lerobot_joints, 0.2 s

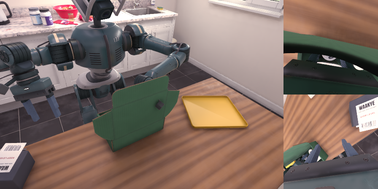R joints 105 76 -78 115 -85 93 -108, 430 -336 1059, 35 8 -93, -48 -84 -26, 70. L joints 93 19 -97 93 -101 80 -104, 500 33 885, 23 1 -97, 0 -100 -1, 57. Torso joints 333. Base. Camera 938 -280 1473, -67 42 -61, 51 86 3
{"right_j1.pos": 104.8, "right_j2.pos": 76.1, "right_j3.pos": -78.1, "right_j4.pos": 115.0, "right_j5.pos": -84.8, "right_j6.pos": 93.2, "right_j7.pos": -107.9, "right_grip.pos": 64, "left_j1.pos": 92.8, "left_j2.pos": 19.1, "left_j3.pos": -97.2, "left_j4.pos": 93.2, "left_j5.pos": -100.8, "left_j6.pos": 80.5, "left_j7.pos": -104.4, "left_grip.pos": 51, "t1.pos": 333.3, "forward.pos": 0.0, "left.pos": 0.0, "turn_left.pos": 0.0}

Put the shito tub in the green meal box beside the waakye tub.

{"right_j1.pos": 104.8, "right_j2.pos": 76.1, "right_j3.pos": -78.1, "right_j4.pos": 115.0, "right_j5.pos": -84.8, "right_j6.pos": 93.2, "right_j7.pos": -107.9, "right_grip.pos": 64, "left_j1.pos": 92.8, "left_j2.pos": 19.1, "left_j3.pos": -97.2, "left_j4.pos": 93.2, "left_j5.pos": -100.8, "left_j6.pos": 80.4, "left_j7.pos": -104.4, "left_grip.pos": 54, "t1.pos": 333.3, "forward.pos": -0.2, "left.pos": -0.1, "turn_left.pos": 0.0}
